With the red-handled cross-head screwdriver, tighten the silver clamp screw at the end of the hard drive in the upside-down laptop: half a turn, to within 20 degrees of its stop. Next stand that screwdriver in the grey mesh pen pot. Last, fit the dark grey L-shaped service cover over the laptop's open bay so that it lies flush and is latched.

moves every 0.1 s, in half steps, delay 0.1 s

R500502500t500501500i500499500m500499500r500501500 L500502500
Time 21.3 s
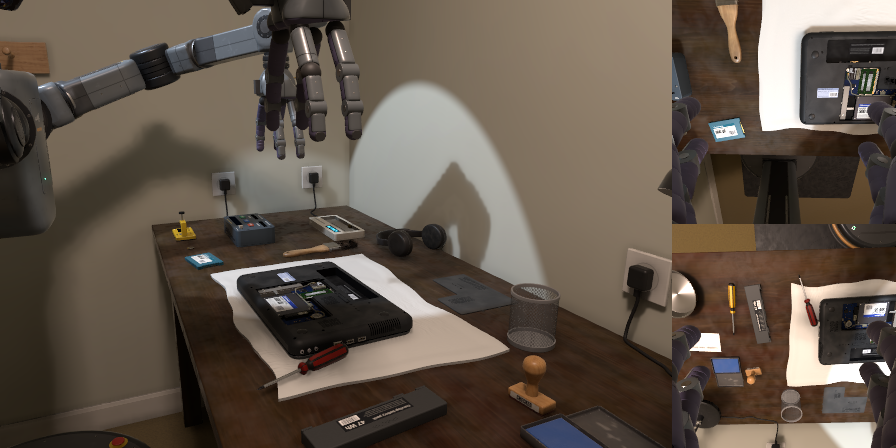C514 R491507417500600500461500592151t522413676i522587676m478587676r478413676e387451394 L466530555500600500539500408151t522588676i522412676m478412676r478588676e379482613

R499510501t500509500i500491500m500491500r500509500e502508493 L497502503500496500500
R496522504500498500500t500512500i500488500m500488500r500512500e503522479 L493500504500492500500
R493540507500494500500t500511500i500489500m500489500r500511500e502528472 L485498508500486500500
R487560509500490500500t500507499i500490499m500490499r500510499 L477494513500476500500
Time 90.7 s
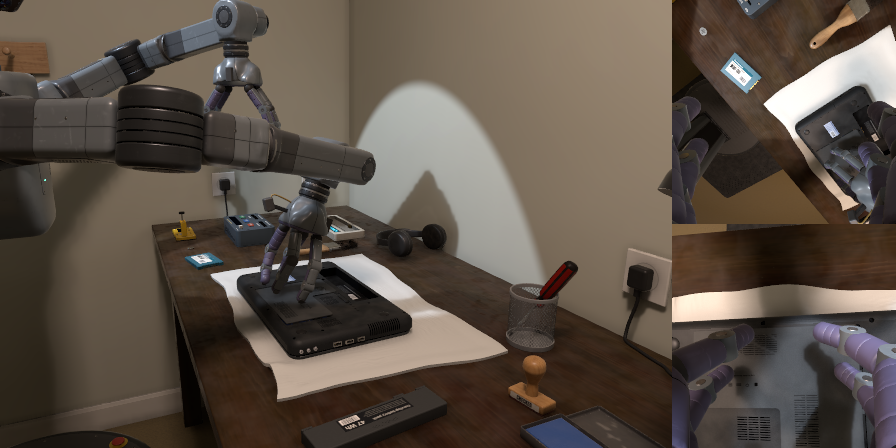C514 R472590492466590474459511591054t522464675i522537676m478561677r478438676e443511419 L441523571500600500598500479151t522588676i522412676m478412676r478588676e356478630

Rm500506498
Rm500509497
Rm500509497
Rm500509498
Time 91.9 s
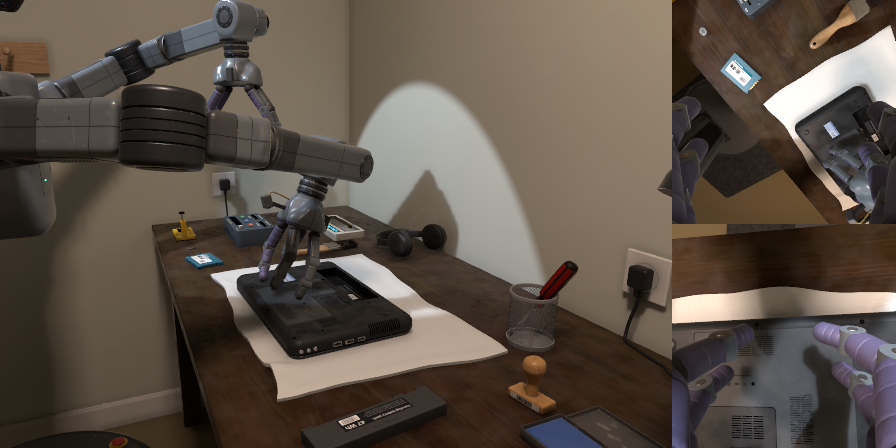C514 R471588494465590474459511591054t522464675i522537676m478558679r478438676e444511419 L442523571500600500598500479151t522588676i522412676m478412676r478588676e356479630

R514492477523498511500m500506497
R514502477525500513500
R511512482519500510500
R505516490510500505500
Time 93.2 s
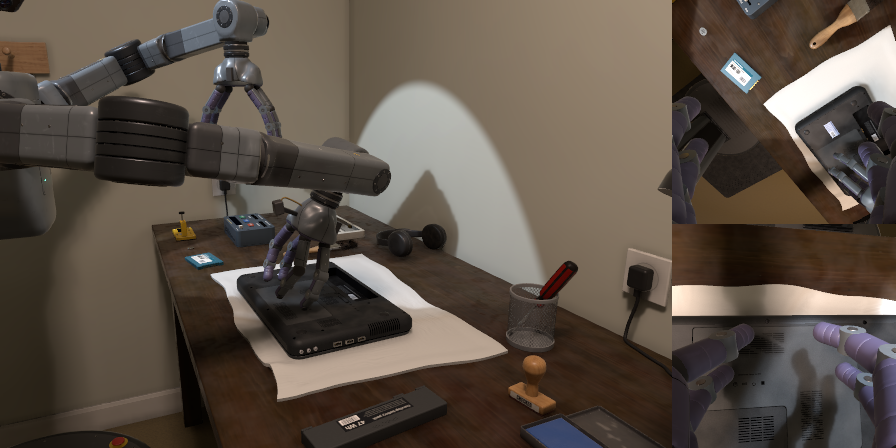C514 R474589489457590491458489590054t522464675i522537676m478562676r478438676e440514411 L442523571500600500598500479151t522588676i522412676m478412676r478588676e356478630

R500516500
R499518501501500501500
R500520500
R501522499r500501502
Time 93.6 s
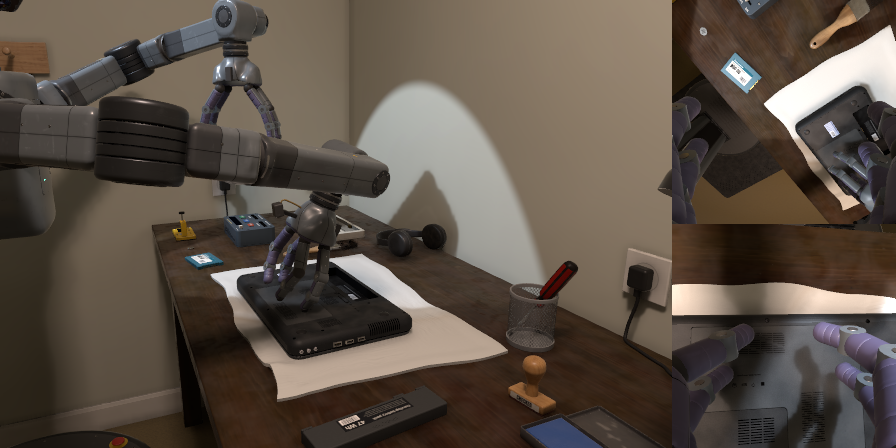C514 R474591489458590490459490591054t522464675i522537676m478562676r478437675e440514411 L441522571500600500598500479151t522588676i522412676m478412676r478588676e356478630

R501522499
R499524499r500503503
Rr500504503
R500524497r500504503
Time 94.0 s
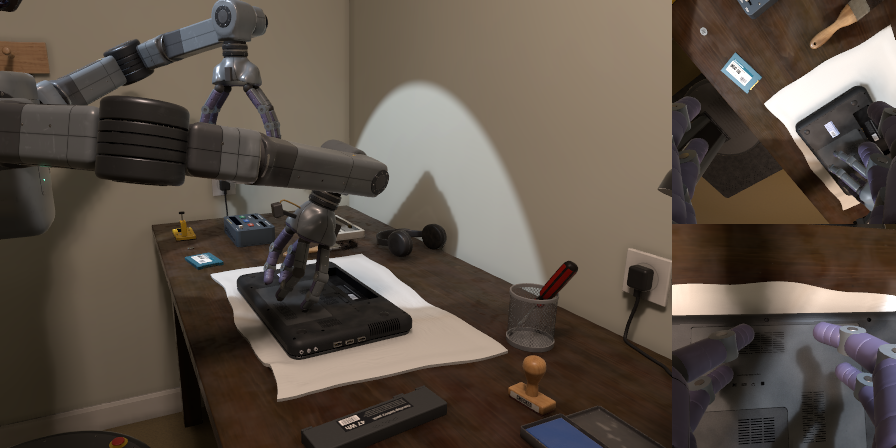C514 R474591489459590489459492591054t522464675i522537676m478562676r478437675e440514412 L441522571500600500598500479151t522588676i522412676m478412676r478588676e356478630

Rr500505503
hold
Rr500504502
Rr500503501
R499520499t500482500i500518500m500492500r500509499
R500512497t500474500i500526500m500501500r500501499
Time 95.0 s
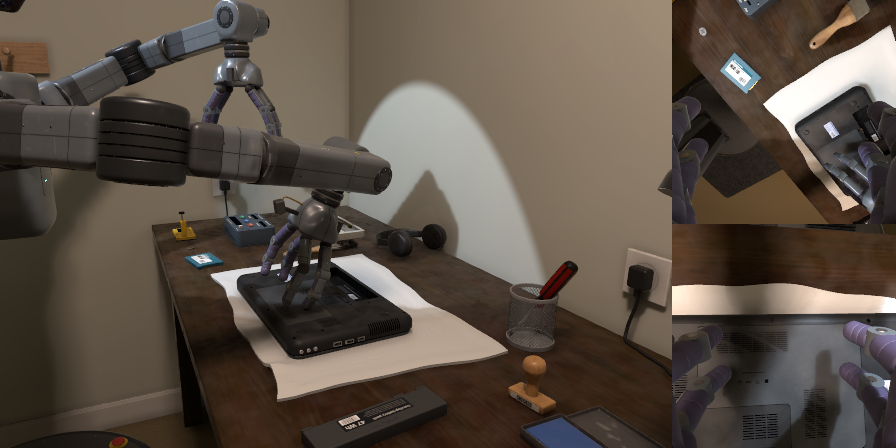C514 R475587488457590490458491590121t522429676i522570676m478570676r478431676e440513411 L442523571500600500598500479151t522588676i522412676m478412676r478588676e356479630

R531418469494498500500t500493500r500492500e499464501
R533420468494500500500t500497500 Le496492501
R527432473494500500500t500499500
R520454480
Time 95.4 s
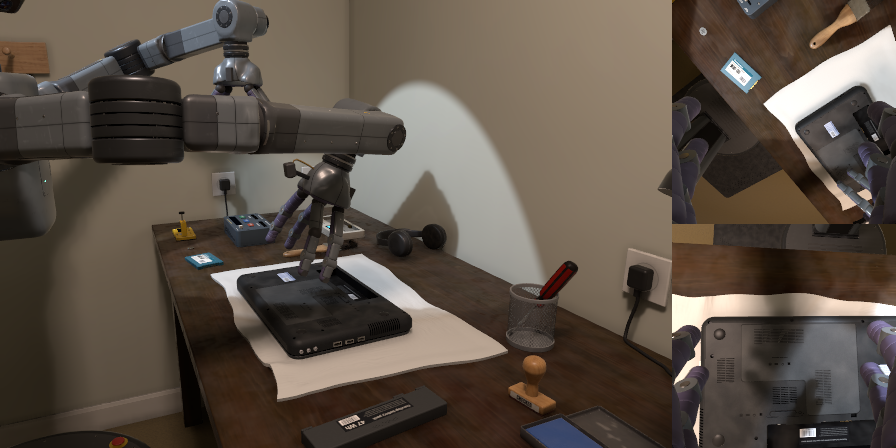C514 R482569481458590487458493590151t522412676i522587676m478588676r478412676e439507410 L442523571500600500598500479151t522588676i522412676m478412676r478588676e356478630

R510476491497498500500
R503492497
R500500500499500499500
R500504500
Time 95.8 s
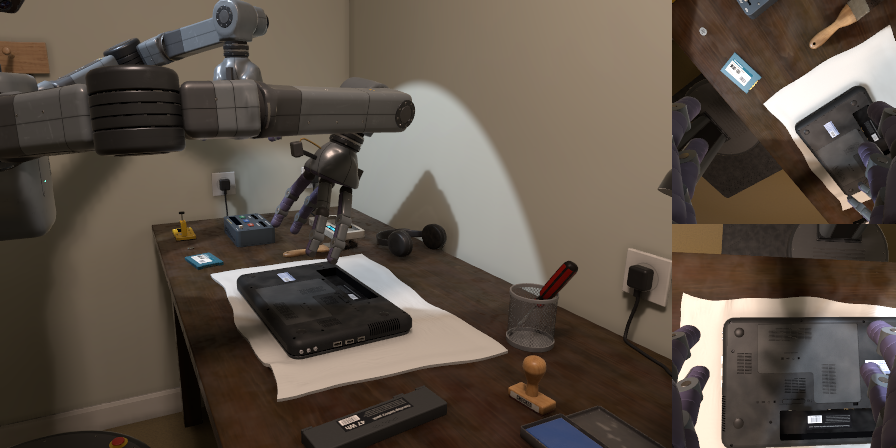C514 R484562478458590485457495590151t522412676i522587676m478588676r478412676e439504411 L442523571500600501598500479151t522588676i522412676m478412676r478588676e356478629

hold
hold
R500502500
hold
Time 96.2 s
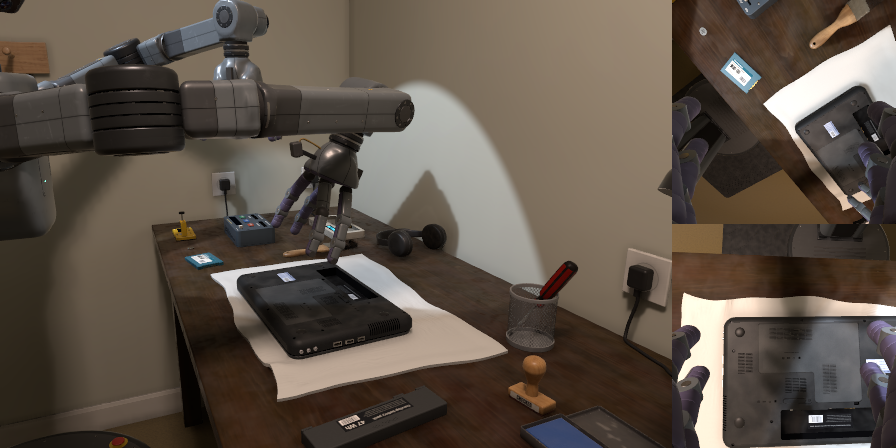C514 R485562478459590485457496590151t522412676i522587676m478588676r478412676e439504411 L442523570500600501598500479151t522588676i522412676m478412676r478588676e356478629

hold
hold
hold
hold
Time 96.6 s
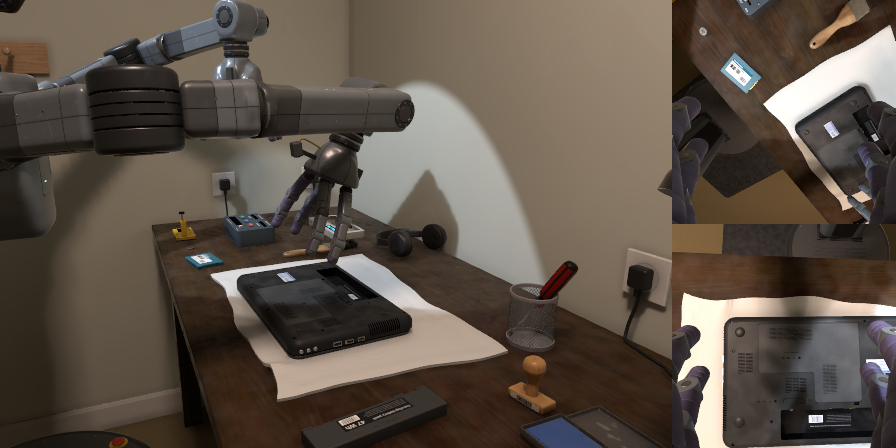C514 R485562478459590485457496590151t522412676i522587676m478588676r478412676e439504411 L442523571500600500598500479151t522588676i522412676m478412676r478588676e356478629

done
